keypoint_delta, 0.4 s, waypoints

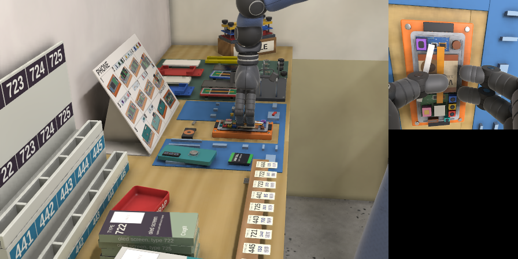R 131 623 1401, -2 99 -13, -20 -14 -97, 12, tips 0 -18 158, 15 17 160, -15 17 160. Camera 657, -1 41 91, 100 4 0

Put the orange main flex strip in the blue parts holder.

R499505500500499495502500504t500501500i500499500m500499500
